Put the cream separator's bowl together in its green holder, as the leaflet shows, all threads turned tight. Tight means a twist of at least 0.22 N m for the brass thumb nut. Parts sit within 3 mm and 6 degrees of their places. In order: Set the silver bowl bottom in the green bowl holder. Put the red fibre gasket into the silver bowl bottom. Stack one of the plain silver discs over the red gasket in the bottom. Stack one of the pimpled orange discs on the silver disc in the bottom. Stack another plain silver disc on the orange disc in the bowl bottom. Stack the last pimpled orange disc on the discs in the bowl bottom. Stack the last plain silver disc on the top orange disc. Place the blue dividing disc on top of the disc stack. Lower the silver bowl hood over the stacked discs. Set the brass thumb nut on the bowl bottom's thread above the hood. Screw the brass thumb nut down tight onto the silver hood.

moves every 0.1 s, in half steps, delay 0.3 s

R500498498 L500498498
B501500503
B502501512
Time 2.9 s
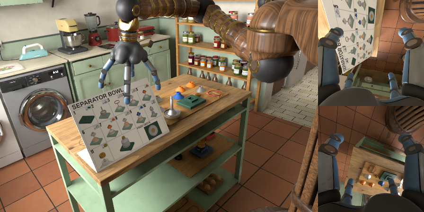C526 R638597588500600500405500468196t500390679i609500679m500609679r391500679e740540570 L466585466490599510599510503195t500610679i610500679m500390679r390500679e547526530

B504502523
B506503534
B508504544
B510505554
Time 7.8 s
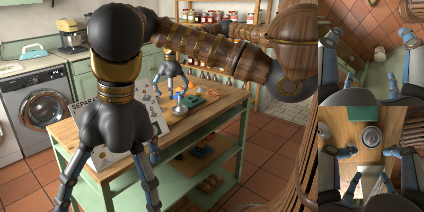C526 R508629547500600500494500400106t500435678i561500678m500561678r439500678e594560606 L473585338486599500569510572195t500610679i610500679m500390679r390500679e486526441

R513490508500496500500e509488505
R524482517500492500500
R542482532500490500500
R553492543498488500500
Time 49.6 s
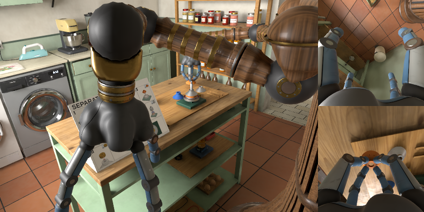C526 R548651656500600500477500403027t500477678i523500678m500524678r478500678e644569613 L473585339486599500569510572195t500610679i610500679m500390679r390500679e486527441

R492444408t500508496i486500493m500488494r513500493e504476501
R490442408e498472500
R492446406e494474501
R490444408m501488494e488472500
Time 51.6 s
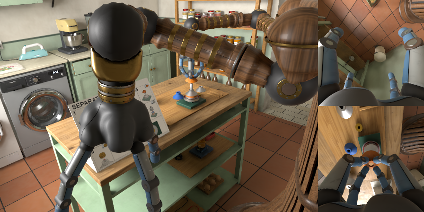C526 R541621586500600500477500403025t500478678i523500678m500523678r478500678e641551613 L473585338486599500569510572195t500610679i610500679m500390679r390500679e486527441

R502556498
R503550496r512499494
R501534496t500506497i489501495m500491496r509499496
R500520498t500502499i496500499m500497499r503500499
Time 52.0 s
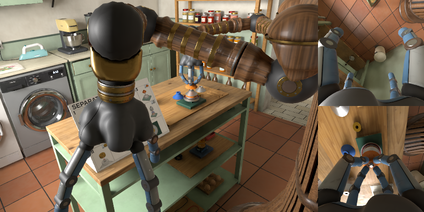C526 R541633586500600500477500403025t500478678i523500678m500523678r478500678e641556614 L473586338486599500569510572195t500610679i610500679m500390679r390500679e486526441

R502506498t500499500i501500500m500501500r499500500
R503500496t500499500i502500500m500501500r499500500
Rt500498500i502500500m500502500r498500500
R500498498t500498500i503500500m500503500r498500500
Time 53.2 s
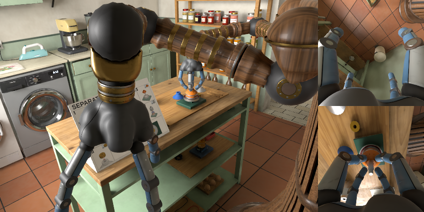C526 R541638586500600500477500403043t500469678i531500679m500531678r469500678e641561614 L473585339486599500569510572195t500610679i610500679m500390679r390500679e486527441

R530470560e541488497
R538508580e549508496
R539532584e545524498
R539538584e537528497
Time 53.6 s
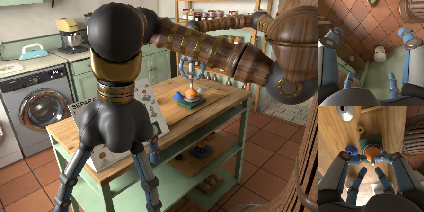C526 R543624591500600501477500403043t500469678i531500679m500532679r469500679e644553614 L473585338486599500569510572195t500610679i610500679m500390679r390500679e486527441

R540540582e535524495
R538544580e533528496
R536540579e525524495
R536544577e523524495
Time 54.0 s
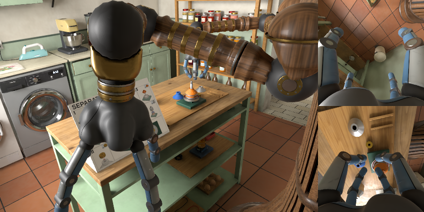C526 R551631609500600499477499403043t500469678i531500679m500532679r469500679e655556613 L473585339486599500569510572195t500610679i610500679m500390679r390500679e486526441

R537550573e517526496
R529540558
R521528539
R510512519
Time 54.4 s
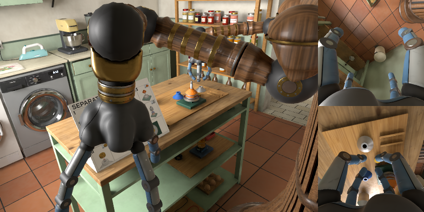C526 R559641627500600499477499403043t500469678i531500679m500532679r468500679e662562611 L473585339486599500569510572195t500610679i610500679m500390679r390500679e486526441

R503504504
hold
hold
R500514498
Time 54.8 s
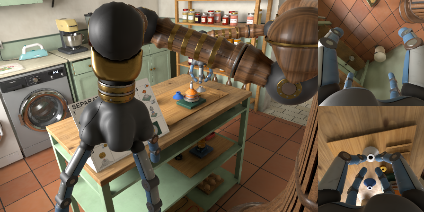C526 R563647635500600500477500403043t500469678i531500679m500532679r468500679e664566610 L473585339486599500569510572195t500610679i610500679m500390679r390500679e486527441

R500532498
R500542498
R500544498t500502501i497500500m500497500r503500500e488522500
R501536496t500504501i494500500m500495500r505500500
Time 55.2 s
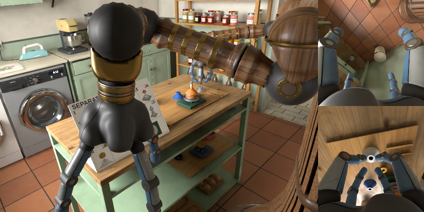C526 R563649635500600500477500403043t500469678i531500679m500532679r468500679e664566610 L473585339486599500569510572195t500610679i610500679m500390679r390500679e486527441

R503524496t500504500m500495500r505500500
R502512498t500506500i494500500m500495500r505500500
Rt500506500i494500500m500495500r505500500
Rt500505500i499500500m500495500r501500500
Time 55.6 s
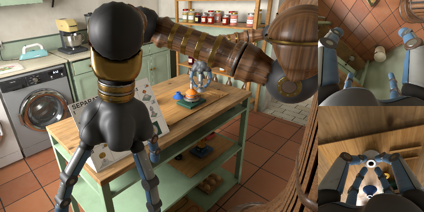C526 R563658635500600500477500403038t500471679i528500679m500529679r471500679e663571610 L473585339486599500569510572195t500610679i610500679m500390679r390500679e486526441

Rt500506500m500494500
Rt500503499i494500498m500497499r505500498
Rt500506497i489500496m500492496r510500496
R501498496t500506496i490500496m500492495
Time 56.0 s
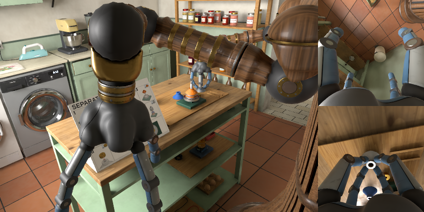C526 R563659635500600500477500403028t500477680i525500680m500524679r474500680e663572610 L473585338486599500569510572195t500610679i610500679m500390679r390500679e486527441

R501484494
R497464492
R493438479i491500495m500492496
R485420462t500506497i490500495m500491496r510500496e487458506
R479420447t500507496i489500494m500490495r511500495e485456506
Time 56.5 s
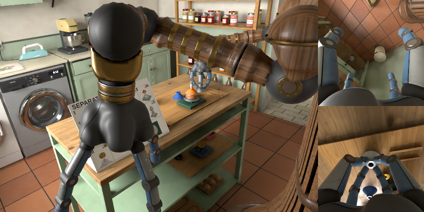C526 R563658635500600500477500403025t500478679i523500679m500523679r476500679e663572610 L473585339486599500569510572195t500610679i610500679m500390679r390500679e486527441

R474426436t500508496i488500494m500489494r512500494e477462507 Le501500504
R470428434498500500500i487500494m500488494r514500493e473464507 Le501500504
R471432432t500509495i486500493m500487493r515500492e469464506
R471432430i485500493m500486493
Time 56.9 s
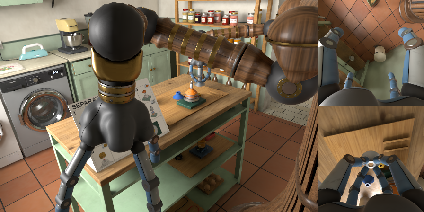C526 R560643628500600501477501403024t500478679i522500679m500522678r476500679e663564611 L473585339486599500569510572195t500610679i610500679m500390679r390500679e486527441

R471434428
R466442423
R464454419e451472506
R463472414e447476505
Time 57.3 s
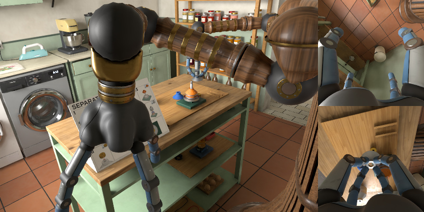C526 R553628614500600501477501403024t500479678i522500679m500522678r477500679e658556612 L473585339486599500569510572195t500610679i610500679m500390679r390500679e486527441

R465488417
R472502434
R482506455
R493504477
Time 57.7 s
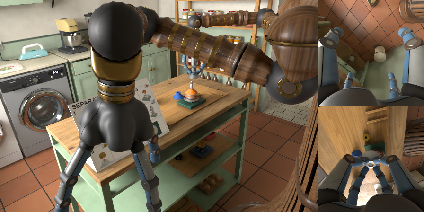C526 R545618597500600501477501403024t500479678i522500679m500522678r477500678e649549613 L473585339486599500569510572195t500610679i610500679m500390679r390500679e486526441

R499500492t500506497i490499495m500491495r510500495
hold
hold
R500520498i490500495
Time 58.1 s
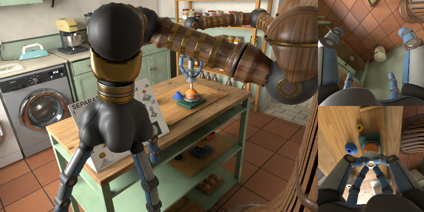C526 R541619586500600500477500403024t500479678i522500679m500522678r477500678e641550613 L473585339486599500569510572195t500610679i610500679m500390679r390500679e486526441

R501540496e492518501
R503552496
R502556498t500507496i488500494m500489494r512500494
R502556498t500506497i490500495m500491495r510500495
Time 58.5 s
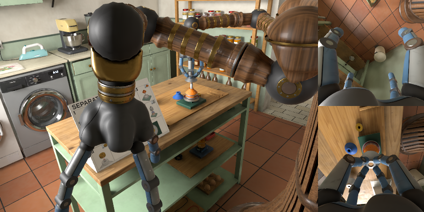C526 R541621586500600500477500403024t500478679i522500679m500522678r477500678e641551614 L473585338486599500569510572195t500610679i610500679m500390679r390500679e486526441

R502550498t500505497i492500496m500492496r508500496
R500530498t500502499i497500499m500498499r503500499
R500510498t500499500i501500500m500501500r499500500
Rt500499500m500502500
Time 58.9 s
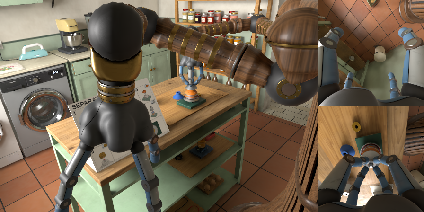C526 R541634586500600500477500403024t500478679i522500679m500522678r477500678e641558614 L473585339486599500569510572195t500610679i610500679m500390679r390500679e486527441

Rt500498500i502500500m500502500r498500500
Rt500498500i503500500m500502500r497500500
Rt500494500i506500500m500505500r494500500
Rt500493500i507500500m500507500r493500500
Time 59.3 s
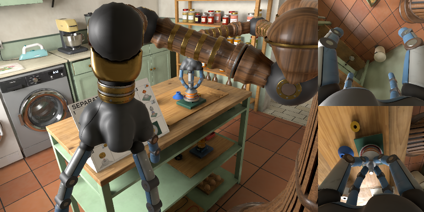C526 R541638586500600500477500403027t500477679i524500679m500524679r476500679e641561614 L473585339486599500569510572195t500610679i610500679m500390679r390500679e486527441

Rt500494500r495500500
R500490500
R497476504
R483476522
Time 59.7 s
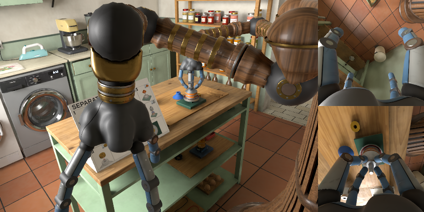C526 R540638586500600500477500403037t500472679i528500679m500528678r471500679e641561614 L473585339486599500569510572195t500610679i610500679m500390679r390500679e486527441

R466488546
R453508562e460508501
R451524568e456512500
R453536566e456518498
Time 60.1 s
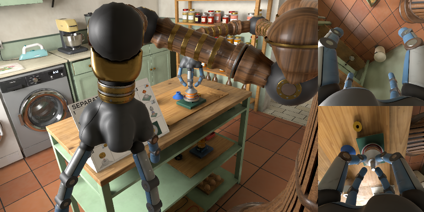C526 R539634588500600500477500403043t500469679i531500679m500531678r468500679e640559614 L473585338486599500569510572195t500610679i610500679m500390679r390500679e486527441

R456540561e454524498
R463534548 Le499506504
R475528533e474522497
R487514519
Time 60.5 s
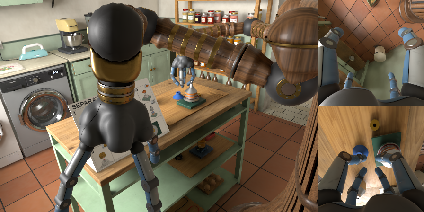C526 R528639603501600499477499403043t500469679i532500679m500531678r468500679e632562614 L473585339486599500569510572195t500610679i610500679m500390679r390500679e486527441

hold
hold
R502498498
hold
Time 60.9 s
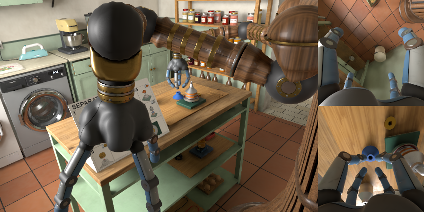C526 R522645611500600499477499403043t500469679i532500679m500531678r468500679e626565613 L473585339486599500569510572195t500610679i610500679m500390679r390500679e486527441

hold
R500514498
R500530498
R500540498
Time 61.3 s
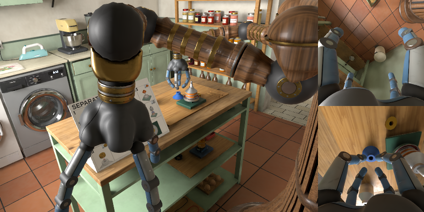C526 R522646612500600500477500403043t500469679i532500679m500531678r468500679e627566613 L473585338486599500569510572195t500610679i610500679m500390679r390500679e486527441

R502544498t500503500i496500499m500498500r502500500
R502538498t500505500i494500499m500496500r505500500
R502524498t500505500e490508499
R503510496t500505500i495500500m500496500r505500500e492502499
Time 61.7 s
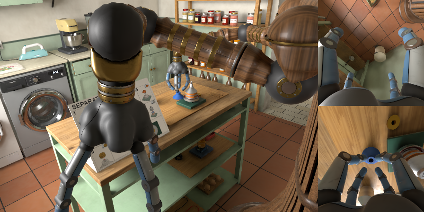C526 R522651612500600500477500403043t500469679i532500679m500531678r468500679e626569613 L473585339486599500569510572195t500610679i610500679m500390679r390500679e486527441

Rt500505500i496500500m500496500r505500500
Rt500505500i496500500m500496500r505500500
Rt500505500i495500500m500496500r505500500
R500498498t500505500i495500500m500495500r505500500
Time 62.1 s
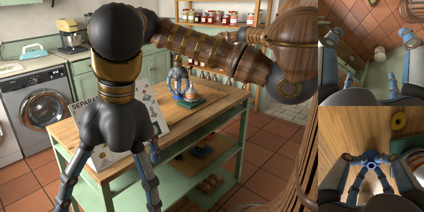C526 R522658612500600500477500403035t500473679i526500678m500528679r472500679e626572613 L473585339486599500569510572195t500610679i610500679m500390679r390500679e486527441

Rt500501499i499500499m500499499r502500499
R500496498t500505497i494500496m500493496r507500496
R502482498t500508495i488500493m500488493r512499493
R503462496t500511494i485500492m500485492r515499492
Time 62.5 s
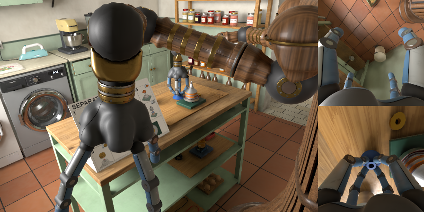C526 R522658612500600500477500403027t500479680i522500679m500525679r477500680e626572613 L473585339486599500569510572195t500610679i610500679m500390679r390500679e486527441

R508436489t500510495m500486493
R512418483i486500493e508458503
R517408478r515500492e510450503
R520408472e510452503
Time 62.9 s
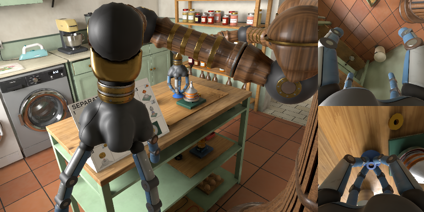C526 R522654611500600500477500403025t500479679i522500678m500524678r478500679e627570613 L473585339486599500569510572195t500610679i610500679m500390679r390500679e486527441

R522410469e510454501 Le502508502
R523410467e510452499
R530418458e514456498
R539430447
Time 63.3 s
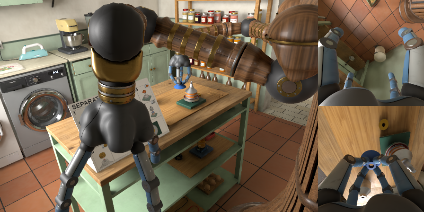C526 R526636607499600500477500403025t500480679i521500678m500524678r478500679e630560614 L473585338486599500569510572195t500610679i610500679m500390679r390500679e486527441

R547458436
R549486434
R540506445e514500500
R527514463
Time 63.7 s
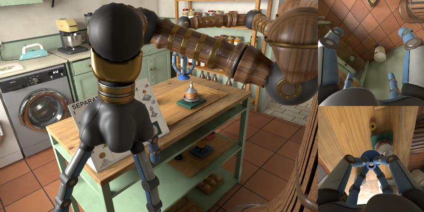C526 R532618598499600501477500403025t500480679i521500678m500524678r478500679e636550613 L473585339486599500569510572195t500610679i610500679m500390679r390500679e486527441

R513512479
hold
hold
hold
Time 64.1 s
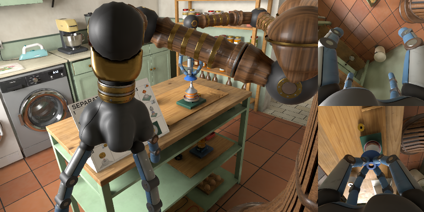C526 R540617588499600501477501403025t500480679i521500678m500524678r478500679e641549613 L473585338486599500569510572195t500610679i610500679m500390679r390500679e486527441

hold
Rm502486493
R502498498
hold
hold
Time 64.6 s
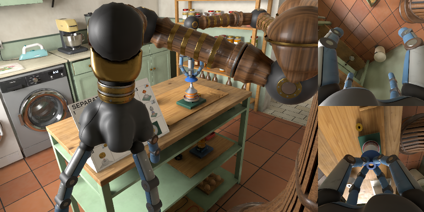C526 R540619586500600500477500403025t500480679i521500678m500524678r478500679e641550613 L473585339486599500569510572195t500610679i610500679m500390679r390500679e486527441

R504516499
R504536501
R504550501
R502552500
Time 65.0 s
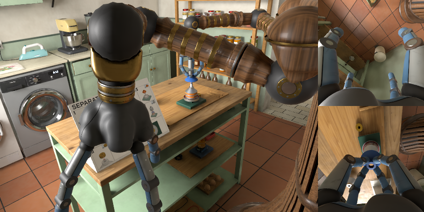C526 R541619586500600500477500403025t500480679i522500678m500524678r478500679e642550613 L473585339486599500569510572195t500610679i610500679m500390679r390500679e486527441

R502550498e496528501
R501544496t500507496i490500495m501490495r511500494e494522501
R501528496t500502499i496500498m500496498r504500498e494514501
R502510498t500499500i501500500m500501500r499500500
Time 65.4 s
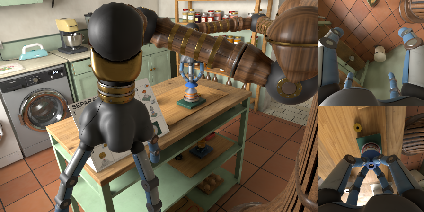C526 R541629587500600500477500403025t500480679i522500678m500524678r478500679e642557614 L473585339486599500569510572195t500610679i610500679m500390679r390500679e486527441

Rt500499500m500501500r499500500
Rt500498500i502500500m500502500r498500500
Rt500498500i503500500m500502500r498500500
Rt500493500i506500500m500506500r494500500
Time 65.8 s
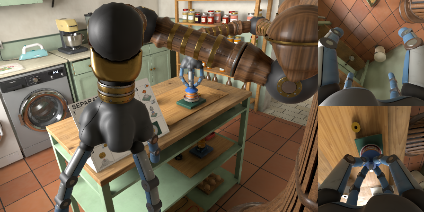C526 R541635586500600500477500403026t500479679i522500678m500524678r477501679e642559614 L473585339486599500569510572195t500610679i610500679m500390679r390500679e486526441

Rt500492500i507500500m500507500r493500500
R500496498t500498500i502500500m500501500r499499500
R500478498t500495500i505500500m500504500r496499500
R496456497t500491500i509500500m500509500r491500500
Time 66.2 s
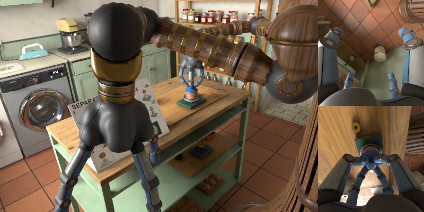C526 R541635587500600500477500403031t500476679i524500678m500526678r475501679e642560614 L473585339486599500569510572195t500610679i610500679m500390679r390500679e486526441

R470444496500498500500t500485500i515500500m500515500r485500500
R436444496500496500500t500483500i518500500m500518500r482500500e430470499
R408470496t500482500i519500500m500519500r481500500e400480495
R394498496500498500500t500482500i519500500m500519500r481500500e388498489
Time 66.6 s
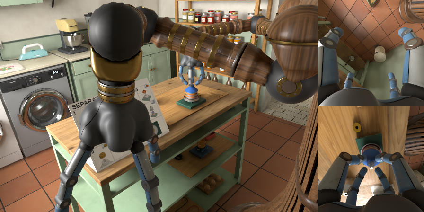C526 R541631587500600500477500403046t500468679i531500678m500533678r469500679e642557614 L473585339486599500569510572195t500610679i610500679m500390679r390500679e486526441

R392514494500496500500t500486500i516500500m500515500r484500500e387514485
R392516494m500508500r490500500e388512479
R392516496502496502500t500496500
R392518496
